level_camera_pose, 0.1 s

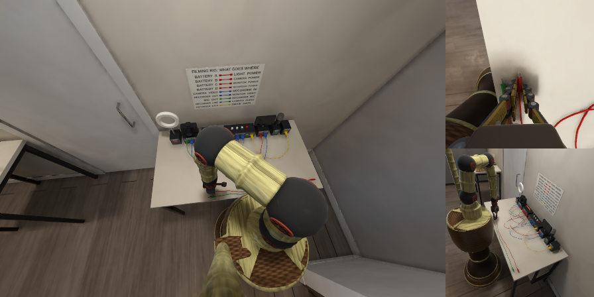R -70 1031 238, -2 100 0, -2 0 100, 10. Base. Head -6 61. Camera 1051, 0 88 48, 100 0 0
R482758309498600500498500600010 B500500500 E500500

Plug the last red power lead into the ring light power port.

R482756309498600500498500600000
